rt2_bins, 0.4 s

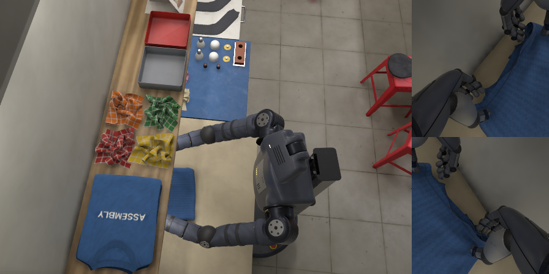R 702 -134 46, -6 -2 -100, 94 32 -7, 33, tips 15 23 124, 21 71 125, 4 70 125, -12 69 122, -28 70 110. L 712 50 45, -6 2 -100, -90 43 6, 33, tips 15 -23 124, 21 -71 125, 4 -70 125, -13 -70 121, -28 -71 109. Base. Camera 385 411 1784, -3 -39 -92, -100 3 1

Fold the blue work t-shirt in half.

0 132 128 128 134 112 128 170 128 128 128 128 127 128 128 128 128 128 128 128 128 128 128 133 127 128 121 112 128 171 128 128 128 128 128 128 128 128 128 128 128 128 128 128 128 128 128 128
